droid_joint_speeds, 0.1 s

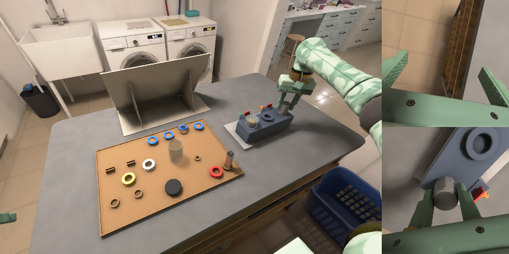R joints 69 63 -46 55 109 -117 -115, 498 -611 113, 0 -1 -100, 65 76 -1, 35. L joints 28 67 -26 121 80 -92 67, 476 363 80, 42 0 -91, 0 -100 0, 110. Torso joints 287. Base. Head -25 44. Camera 161 -35 526, 65 -30 -70, -42 -91 0

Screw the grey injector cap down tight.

[0.05, 0.03, -0.13, 0.03, 0.03, 0.07, 1.96, 0.73, 0.00, 0.00, 0.00, 0.00, 0.00, 0.00, 0.00, 0.00, 0.000, 0.000, 0.000, 0.00, 0.00, 0.00]
